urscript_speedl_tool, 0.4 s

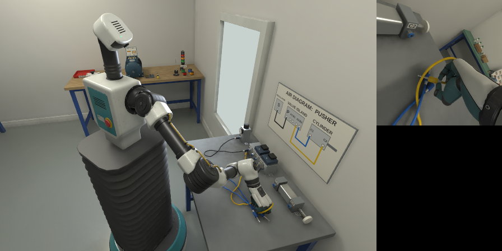R 325 848 549, -10 99 -13, 64 -3 -77, 0, tips 17 34 107, 19 54 108, 6 45 63, -10 43 56, -22 42 51. Base. Camera 892, 0 55 83, 100 1 0

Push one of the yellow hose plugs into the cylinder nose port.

speedl(in_tool([0.033, 0.020, 0.000, -0.03, 0.48, 0.55]), a=5)
rq_move(255)
set_thumb([0.000, 0.000, 0.000])
set_index([0.000, 0.000, 0.000])
set_middle([0.000, 0.000, 0.000])
set_ring([0.000, 0.000, 0.000])
set_little([0.000, 0.000, 0.000])
set_base([0.000, 0.000, 0.000])
